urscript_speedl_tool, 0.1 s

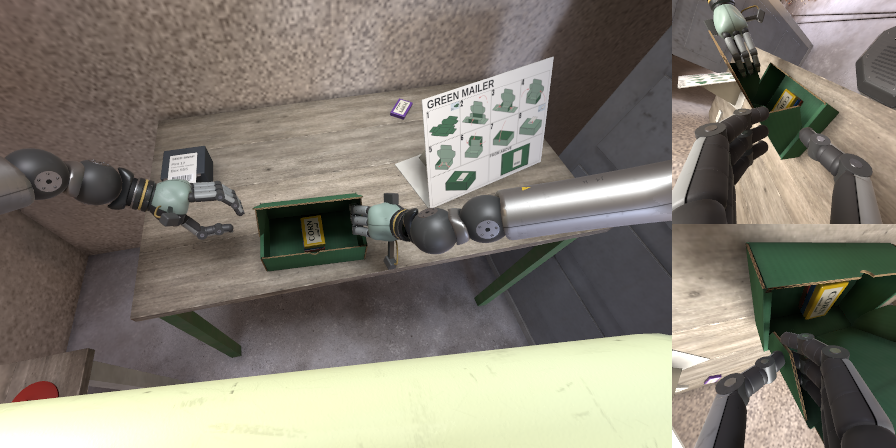R 61 606 395, -44 69 58, -90 -29 -34, 0, tips 0 -7 143, 23 6 146, 0 8 146, -23 9 146. L -223 552 357, 81 58 8, -45 70 -55, 35, tips 0 27 145, 23 -26 147, 0 -26 147, -23 -26 147. Base. Head -6 58. Camera 1539, 0 85 52, 100 0 0

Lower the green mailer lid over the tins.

speedl(in_tool([0.000, 0.000, 0.000, 0.00, 0.00, 0.00]), a=5) # right
rq_move(255) # right
set_thumb([0.000, 0.000, 0.000]) # right
set_index([0.000, 0.000, 0.000]) # right
set_middle([0.000, 0.000, 0.000]) # right
set_ring([0.000, 0.000, 0.000]) # right
speedl(in_tool([-0.053, -0.009, 0.066, 0.45, 0.87, -0.89]), a=5) # left
rq_move(179) # left
set_thumb([0.000, 0.012, 0.000]) # left
set_index([0.000, -0.013, 0.001]) # left
set_middle([0.000, 0.000, 0.000]) # left
set_ring([0.000, -0.009, 0.000]) # left
set_base([0.000, 0.000, 0.00])
set_head([0.00, 0.00])
